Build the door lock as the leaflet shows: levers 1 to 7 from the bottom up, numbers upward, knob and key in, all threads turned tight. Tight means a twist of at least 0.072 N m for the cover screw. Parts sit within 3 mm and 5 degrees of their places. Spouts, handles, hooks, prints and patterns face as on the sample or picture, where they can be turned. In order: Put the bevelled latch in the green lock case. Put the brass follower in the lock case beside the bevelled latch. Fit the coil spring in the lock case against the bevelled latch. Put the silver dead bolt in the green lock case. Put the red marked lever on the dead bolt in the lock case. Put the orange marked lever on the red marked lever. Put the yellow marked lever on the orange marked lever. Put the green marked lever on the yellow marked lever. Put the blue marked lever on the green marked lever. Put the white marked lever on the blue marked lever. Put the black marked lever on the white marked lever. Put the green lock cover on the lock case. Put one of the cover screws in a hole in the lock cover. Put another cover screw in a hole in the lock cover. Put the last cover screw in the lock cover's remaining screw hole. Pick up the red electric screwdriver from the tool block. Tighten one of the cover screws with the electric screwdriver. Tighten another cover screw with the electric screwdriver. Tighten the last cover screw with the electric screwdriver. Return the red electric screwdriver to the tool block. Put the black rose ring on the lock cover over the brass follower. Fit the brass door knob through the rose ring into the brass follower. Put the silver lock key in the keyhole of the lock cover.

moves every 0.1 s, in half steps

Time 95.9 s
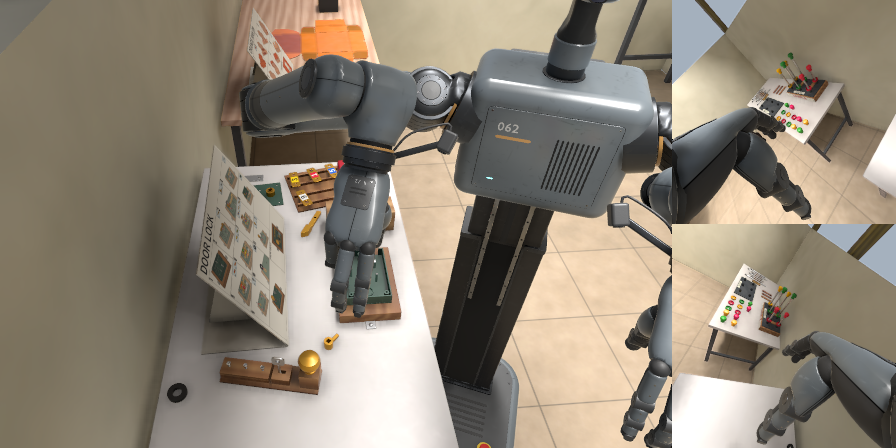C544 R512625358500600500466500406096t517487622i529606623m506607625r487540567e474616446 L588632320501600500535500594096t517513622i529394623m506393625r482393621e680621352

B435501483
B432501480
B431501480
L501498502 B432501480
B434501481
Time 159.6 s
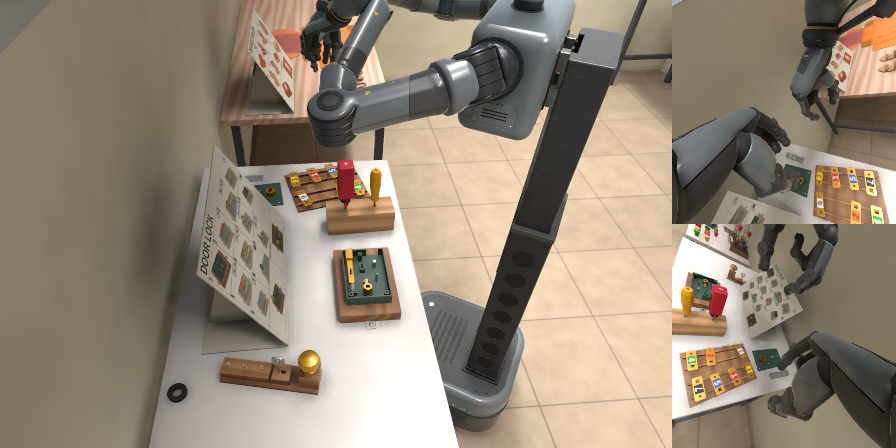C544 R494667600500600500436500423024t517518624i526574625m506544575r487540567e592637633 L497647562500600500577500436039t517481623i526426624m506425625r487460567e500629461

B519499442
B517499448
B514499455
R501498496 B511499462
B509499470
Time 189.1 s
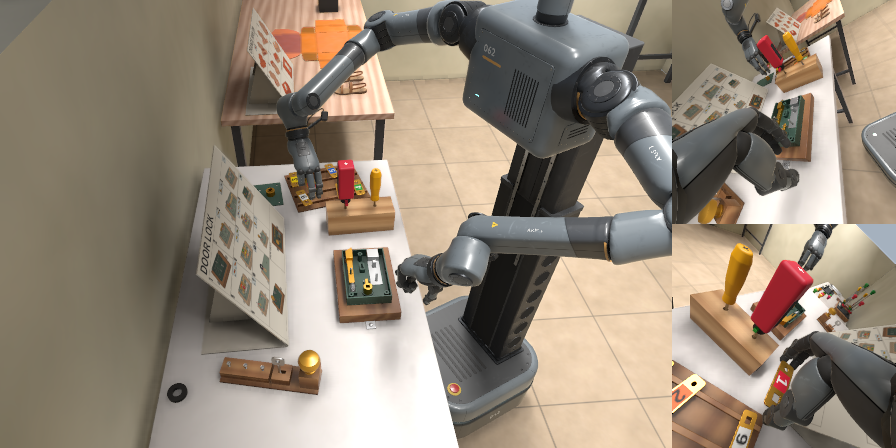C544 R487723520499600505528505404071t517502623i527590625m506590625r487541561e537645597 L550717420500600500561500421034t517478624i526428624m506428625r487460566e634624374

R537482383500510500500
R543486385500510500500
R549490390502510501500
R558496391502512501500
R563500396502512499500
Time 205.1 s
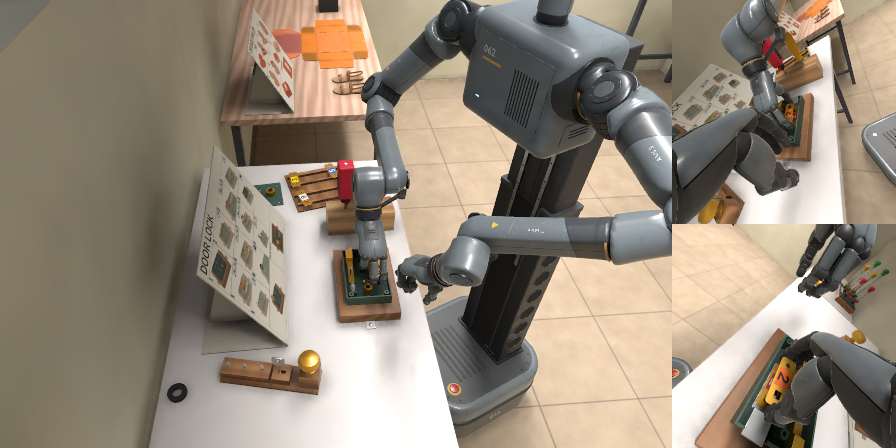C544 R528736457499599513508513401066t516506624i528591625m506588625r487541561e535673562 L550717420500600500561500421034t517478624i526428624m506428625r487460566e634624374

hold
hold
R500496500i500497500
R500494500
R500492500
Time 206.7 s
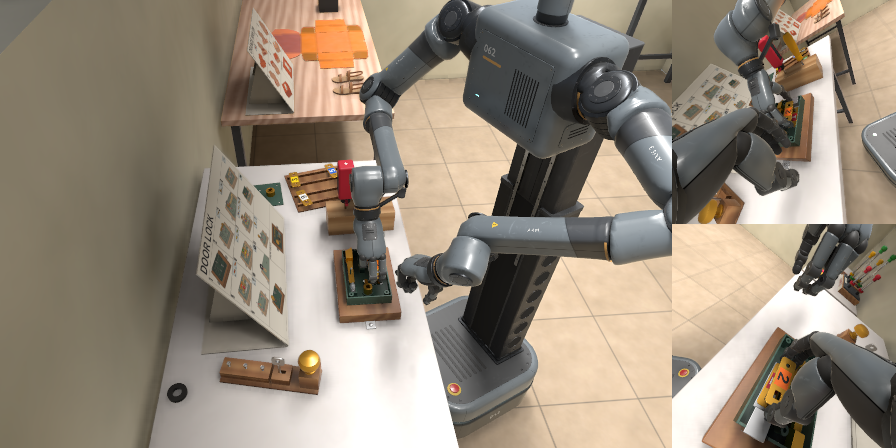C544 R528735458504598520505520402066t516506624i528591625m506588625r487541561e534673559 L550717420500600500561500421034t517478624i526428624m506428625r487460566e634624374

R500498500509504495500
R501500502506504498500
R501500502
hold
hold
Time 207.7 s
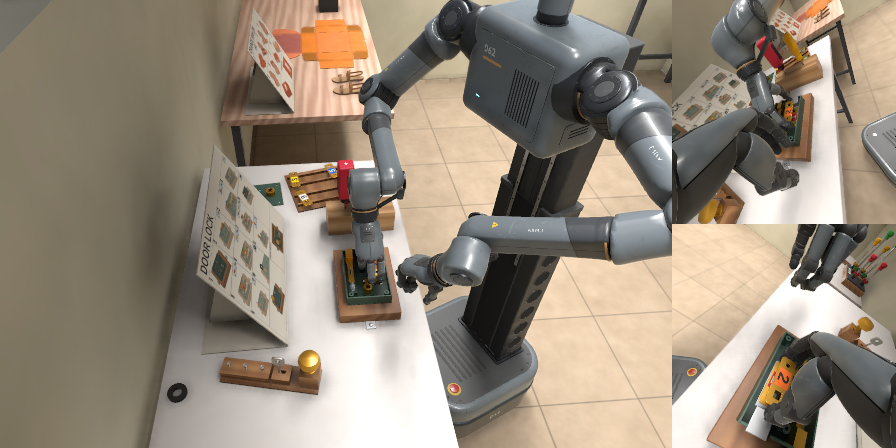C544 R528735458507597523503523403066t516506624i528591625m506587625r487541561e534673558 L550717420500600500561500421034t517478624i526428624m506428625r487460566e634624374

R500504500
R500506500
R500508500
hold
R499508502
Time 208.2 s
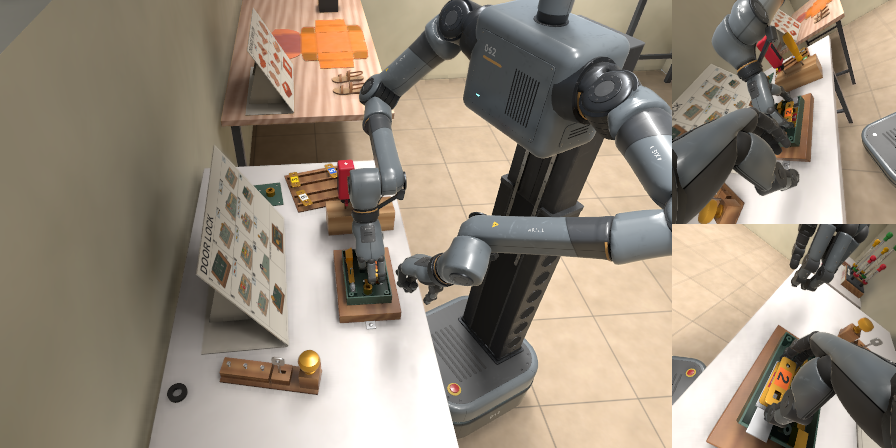C544 R528736458507597523503522403065t516506624i528590625m506586624r487541561e534673558 L550717420500600500561500421034t517478624i526428624m506428625r487460566e634624374

R498508501
hold
Rt502504500m500503500
hold
hold
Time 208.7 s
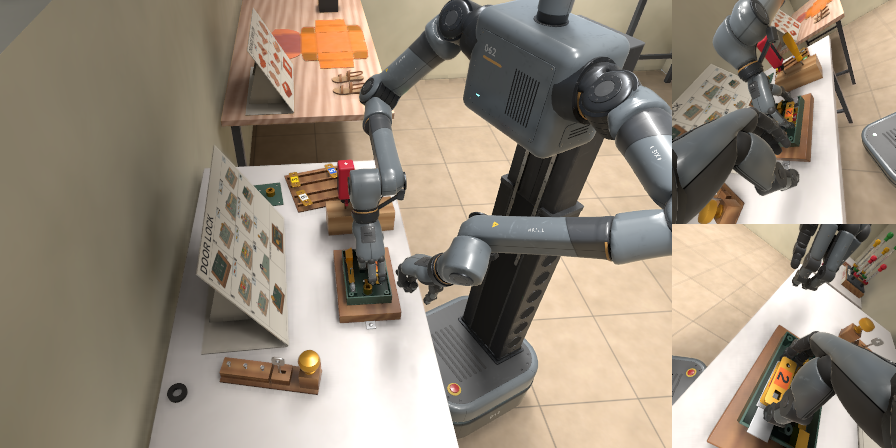C544 R528736458507597523503522403065t517506624i528591625m506585624r487541561e534673558 L550717420500600500561500421034t517478624i526428624m506428625r487460566e634624374

R498502501
R498500499
R498498499
R498496499
R498494499
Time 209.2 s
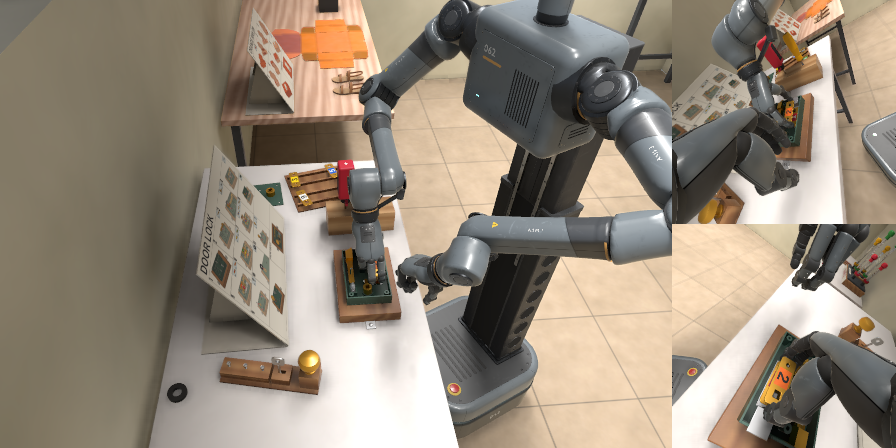C544 R528735458507597523503523403066t518506624i528591625m506587624r487541561e534673558 L550717420500600500561500421034t517478624i526428624m506428625r487460566e634624374

hold
Rt499503500m500501500
hold
hold
R500500500502498499500
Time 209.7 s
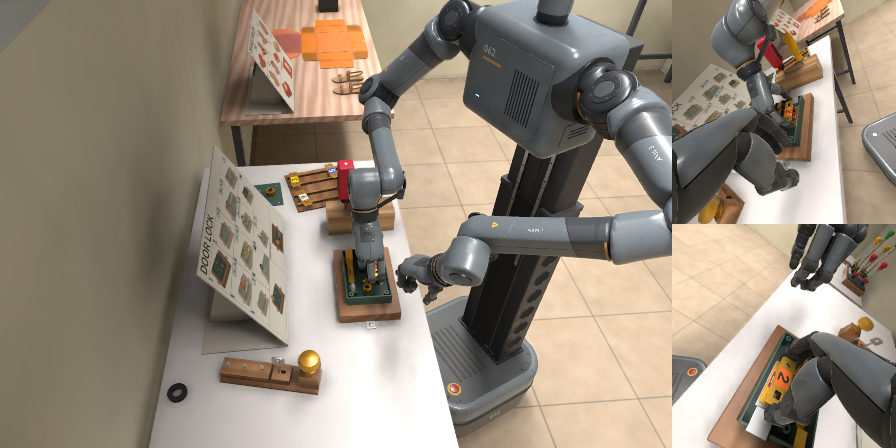C544 R528735458507597524503524403066t516506623i528591625m506588624r487541561e533673558 L550717420500600500561500421034t517478624i526428624m506428625r487460566e634624374

R498500499
R498502499499498498500
hold
R500504500
R500504500
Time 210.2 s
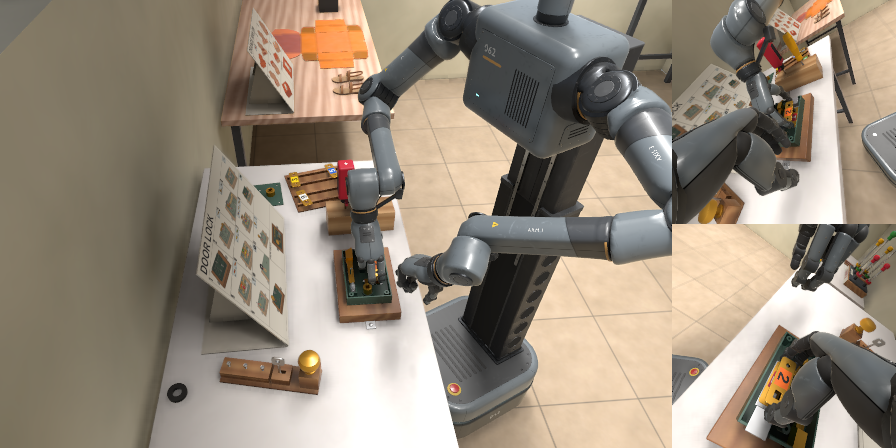C544 R528735458508597524505523403065t516506623i528591625m506586624r487541561e533672557 L550717420500600500561500421034t517478624i526428624m506428625r487460566e634624374

R498504501
R498506499
R498506499
R498506499
hold
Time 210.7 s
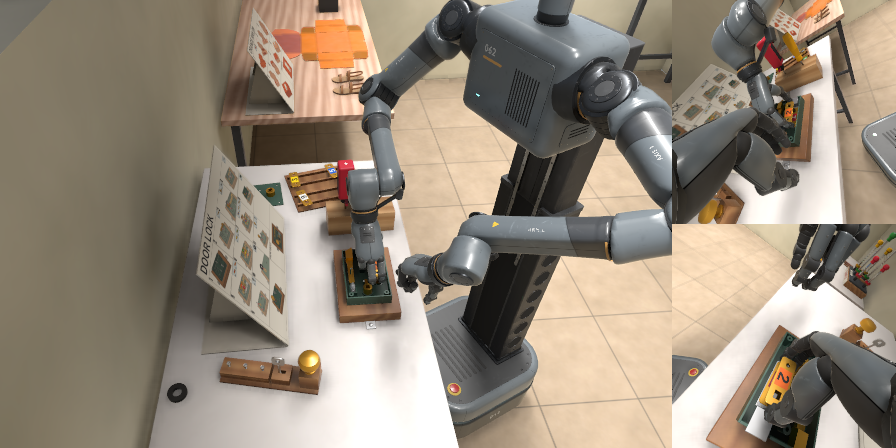C544 R528736458508597523505523403065t516506623i528591625m506585624r487541561e533672557 L550717420500600500561500421034t517478624i526428624m506428625r487460566e634624374

hold
R498504501
R498500501
R498498499
R498496499
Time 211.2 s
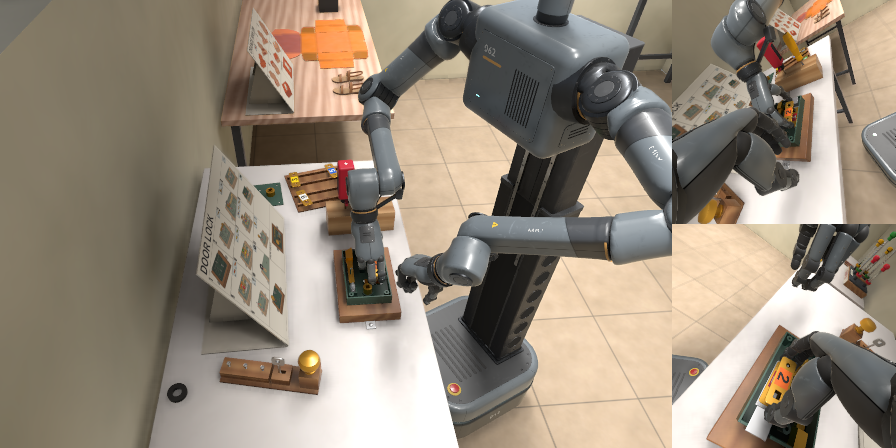C544 R528736458508597523505523403065t516506623i528591625m506586624r487541561e533672557 L550717420500600500561500421034t517478624i526428624m506428625r487460566e634624374

hold
R499498498
R500498500
hold
R500500500
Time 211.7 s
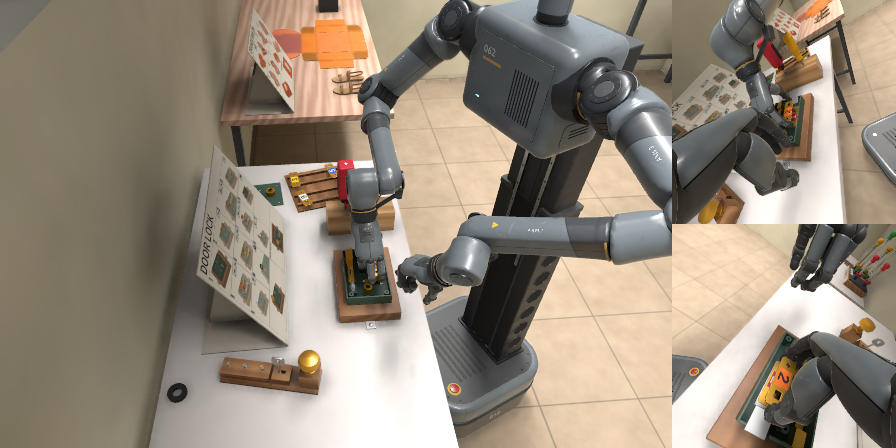C544 R527735458508597524504524403066t516506623i528591625m506588624r487541561e533672557 L550717420500600500561500421034t517478624i526428624m506428625r487460566e634624374

Rt502503500m500499500
hold
hold
R500500500500502500500
R500502500
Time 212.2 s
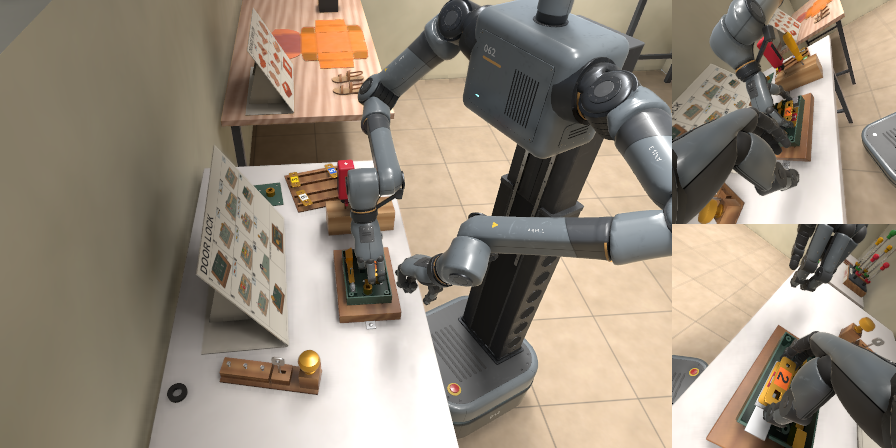C544 R528735458508597524504524403066t518506623i528591625m506587624r487541561e533672557 L550717420500600500561500421034t517478624i526428624m506428625r487460566e634624374

R500502500500502500500
R500504500
Rt499504500m500501500
R500506500
hold
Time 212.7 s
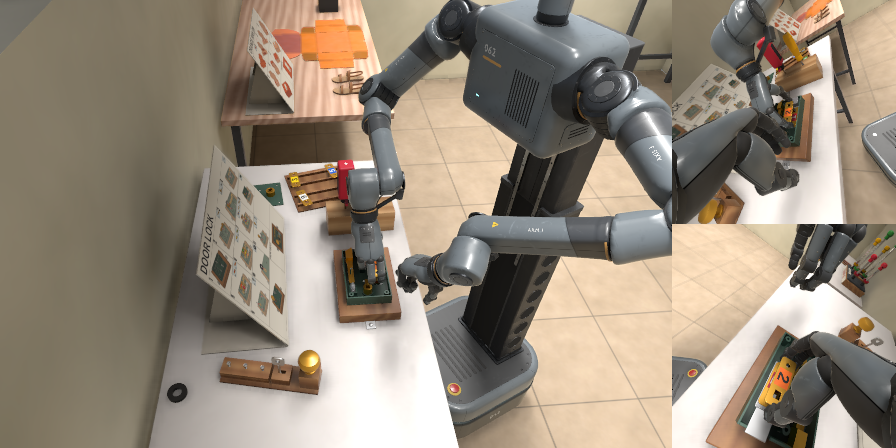C544 R528735458508597523503523403065t517506623i528591625m506586624r487541561e533673557 L550717420500600500561500421034t517478624i526428624m506428625r487460566e634624374

R501508502
R501510502
hold
R498510501
hold
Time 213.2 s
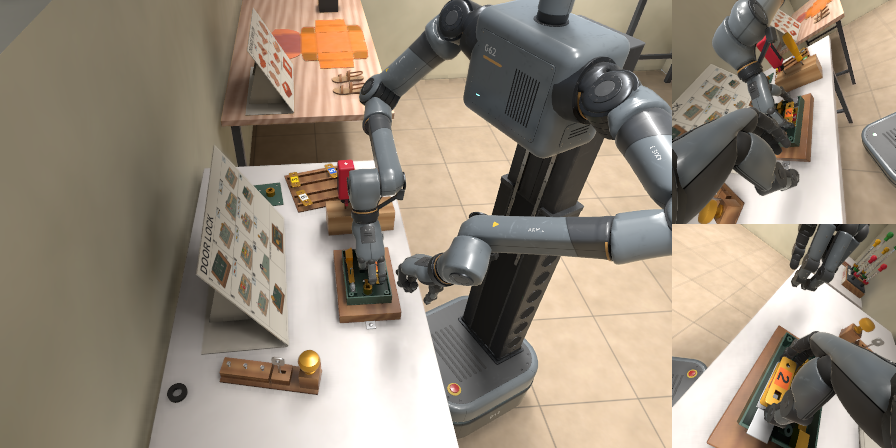C544 R528736458508597523503522403065t516506623i528591625m506585624r487541561e534673557 L550717420500600500561500421034t517478624i526428624m506428625r487460566e634624374

hold
Rt501505500i500495500m500502500
hold
R496502499
R496500499
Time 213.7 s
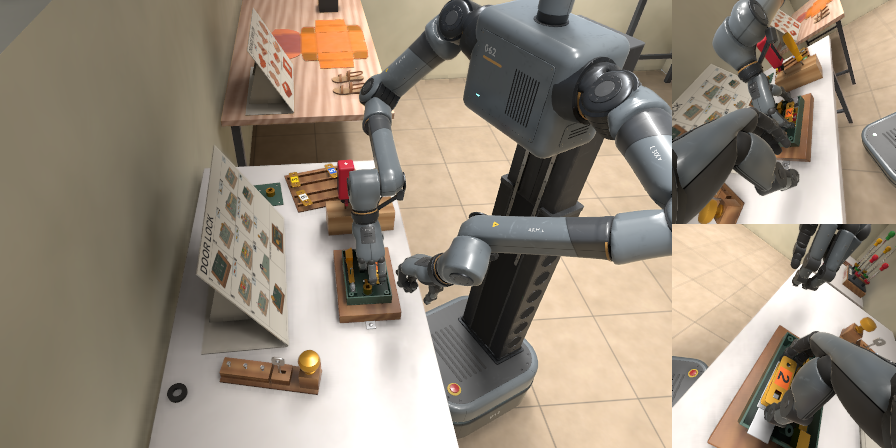C544 R528736458508597523504523403063t517507623i527589625m506584624r487541561e534673557 L550717420500600500561500421034t517478624i526428624m506428625r487460566e634624374

R496496499
R496494499
hold
R498498501
R500498500
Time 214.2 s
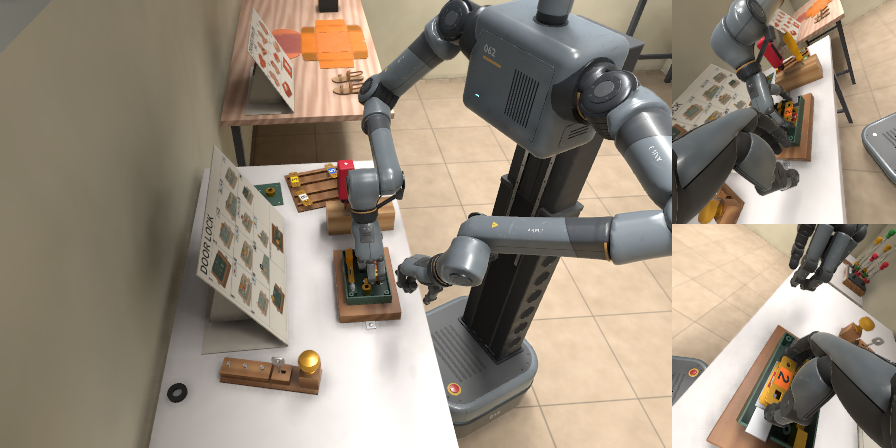C544 R528735458508597524503524403064t517507623i527589625m506586624r487541561e533673557 L550717420500600500561500421034t517478624i526428624m506428625r487460566e634624374

hold
hold
R500498500
R500492500
R500484500
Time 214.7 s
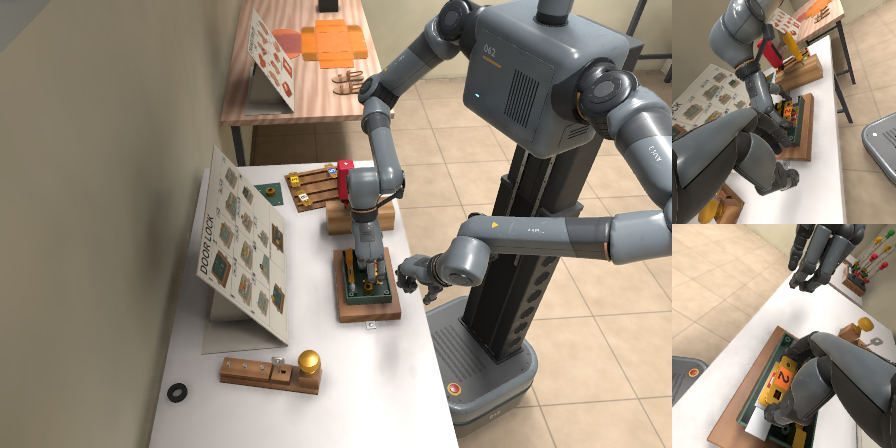C544 R528734458508597524503524403064t517507623i527589625m506586624r487541561e533672557 L550717420500600500561500421034t517478624i526428624m506428625r487460566e634624374

R500474500
R497466503
R486460515
R467458529
R439468547
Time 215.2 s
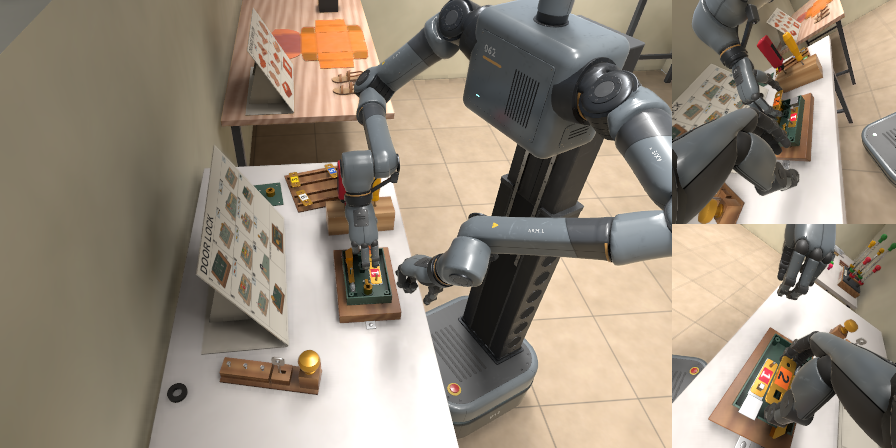C544 R522724462508597524503523403064t517507623i527589625m506587624r487541561e530669561 L550717420500600500561500421034t517478624i526428624m506428625r487460566e634624374

R417484566
R409494581
R413496586499500498500
R422494590498500499500
R429494598496500499500
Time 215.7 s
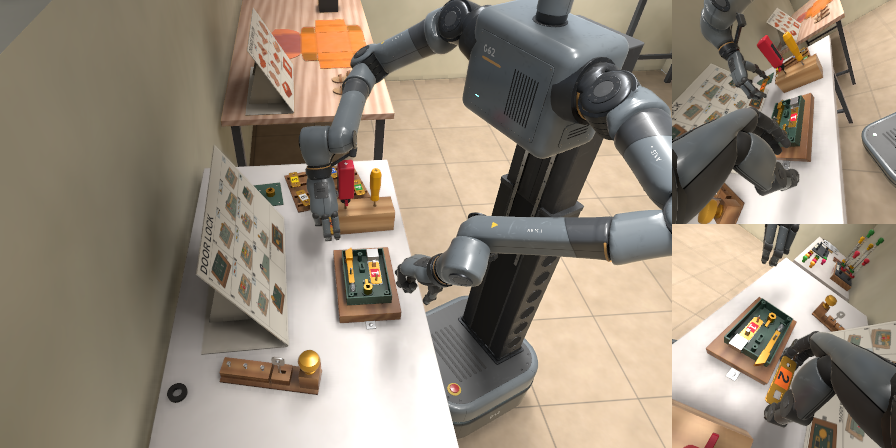C544 R499722485509597522503522403064t517507623i527589625m506587624r487541561e529659576 L550717420500600500561500421034t517478624i526428624m506428625r487460566e634624374

R437494604494498500500e510454564
R442494607
R447494609494498500500
R454498614492498500500
R471508615492498500500
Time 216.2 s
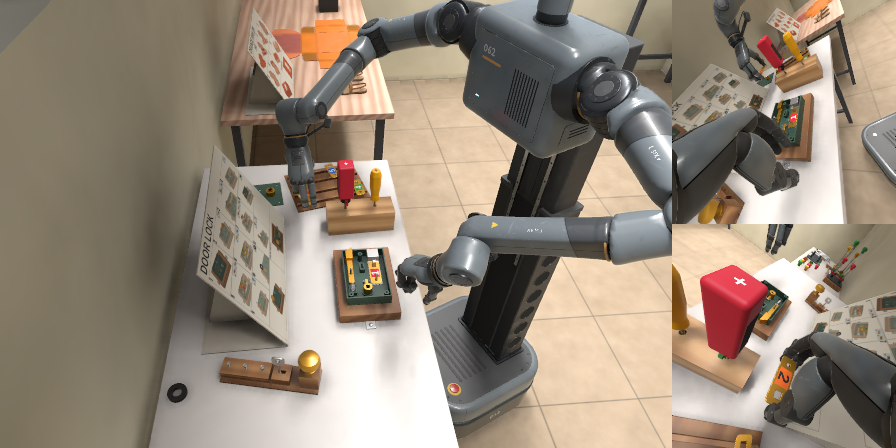C544 R486721512509598516505516401064t517507623i527589625m506587624r487541561e534647592 L550717420500600500561500421034t517478624i526428624m506428625r487460566e634623374

R492518615492498500500
R523532606490496501500
R550546592490496501500
R571556573490496503500
R582558559490496503500
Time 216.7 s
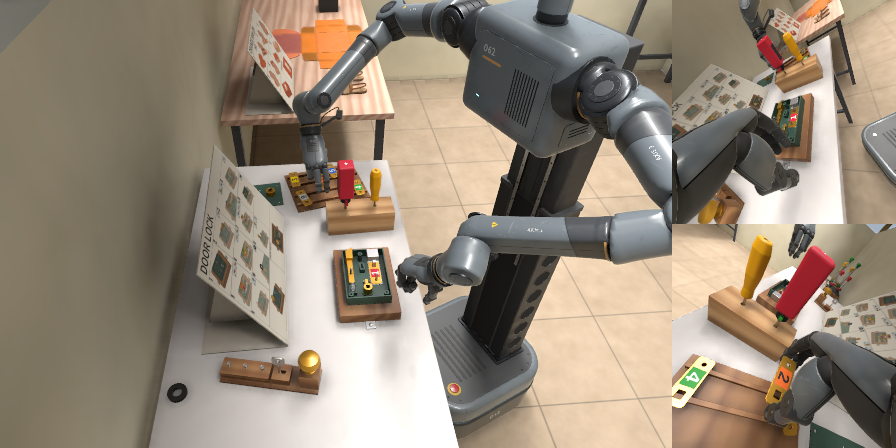C544 R496733540507600506509505401064t517507623i527589625m506587624r487541561e547640606 L550717420500600500561500421034t517478624i526428624m506428625r487460566e634623374

R578556546492496502500e543490527
R562552534494496502500e532500516
R537546520
R515536508499500498500
R502520501
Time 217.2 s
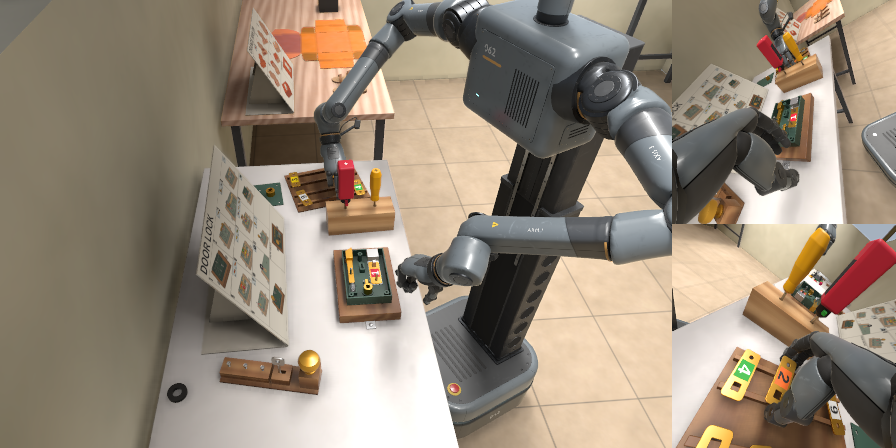C544 R508745547506600502511501401064t517507623i527589625m506587624r487541561e555642610 L550717420500600500561500421034t517478624i526428624m506428625r487460566e634624374

R500506500
hold
hold
R500504500499500502500
R498508501499500504500
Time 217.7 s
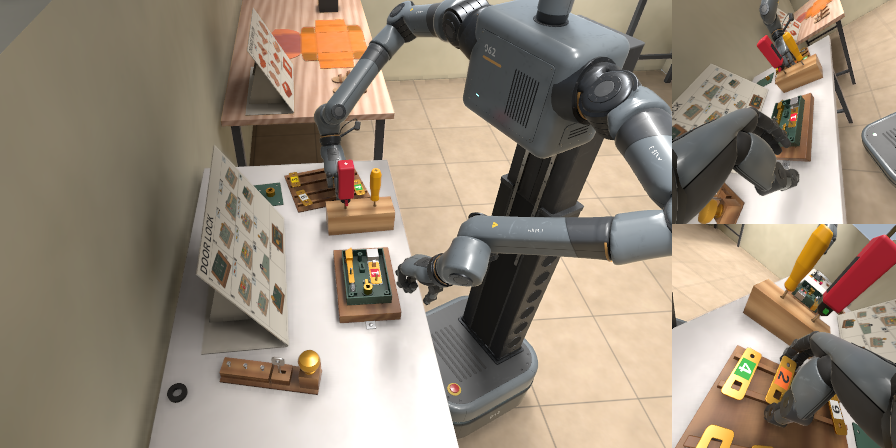C544 R508746547505600501511501401064t517507623i527589625m506587624r487541561e556643610 L550717420500600500561500421034t517478624i526428624m506428625r487460566e634624374

R498510501499500504500
R498510501
hold
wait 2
Rt500502500i500499500m500499500
Rt500499500i500499500m500499500
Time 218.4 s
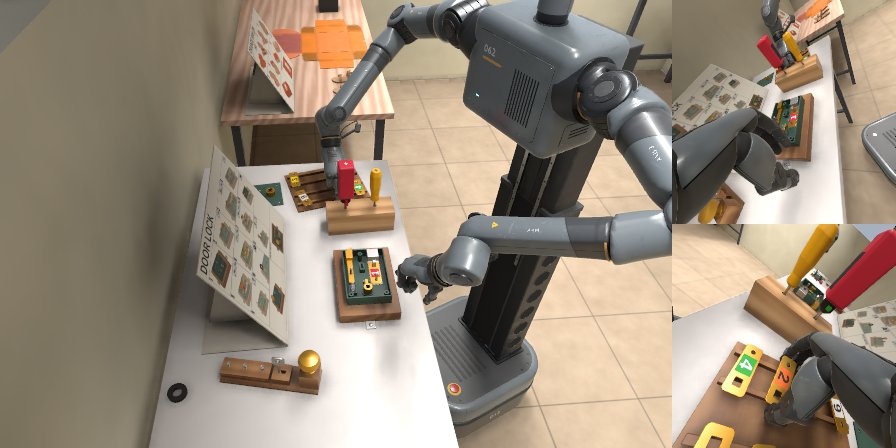C544 R508747547504600501511501401065t517507623i527590625m506587624r487541561e556644609 L550717420500600500561500421034t517478624i526428624m506428625r487460566e634624374

Ri500501500m500501500
Rt500498500i500502500m500502500
Rt500498500i500503500m500503500
Rt500497500i500503500m500504500
Rt500492500i501507500m500510500r500500502
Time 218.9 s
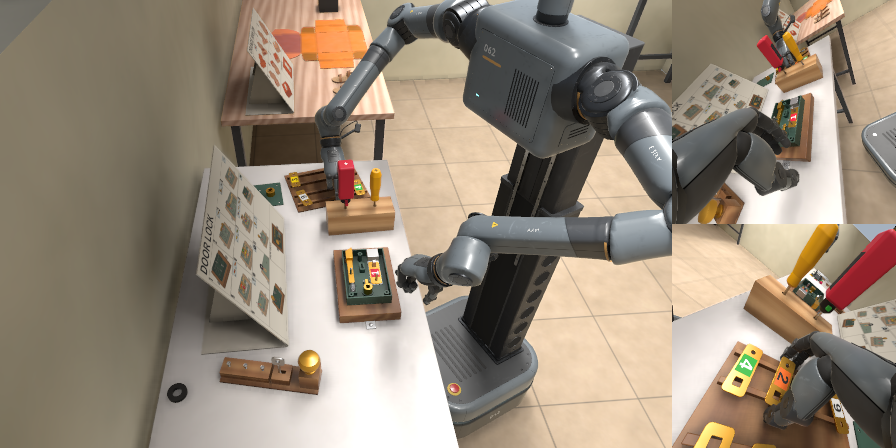C544 R508747547504600501511501401071t516504623i528593624m506589624r487541561e556644609 L550717420500600500561500421034t517478624i526428624m506428625r487460566e634624374

Rt500492500m500512500r500499504
Ri500503500m500511500
Rm500505500r500500503
Rm500499500r500500502
Rm500497500
hold
